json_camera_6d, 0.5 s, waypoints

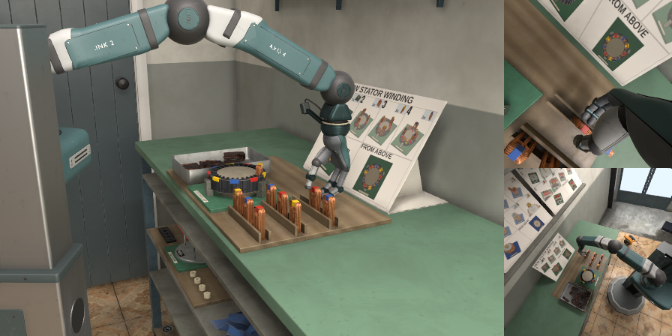R 150 48 1161, -55 84 0, 73 48 48, 30, tips 15 25 124, 24 69 125, 6 69 125. Base. Camera 462, -1 -96 -29
{"arm": {"position": [0.150, 0.048, 1.161], "rotation": [-0.404, -0.265, 0.876, 0.732, 0.480, 0.483], "gripper": 0.030, "thumb": [0.015, 0.025, 0.124], "index": [0.024, 0.069, 0.125], "middle": [0.006, 0.069, 0.125]}, "base": [0.000, 0.000, 0.000]}

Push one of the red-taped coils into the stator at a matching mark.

{"arm": {"position": [0.151, 0.062, 1.165], "rotation": [-0.404, -0.265, 0.876, 0.734, 0.477, 0.483], "gripper": 0.014, "thumb": [0.015, 0.031, 0.124], "index": [0.024, 0.061, 0.125], "middle": [0.006, 0.059, 0.125]}, "base": [0.000, 0.000, 0.000]}
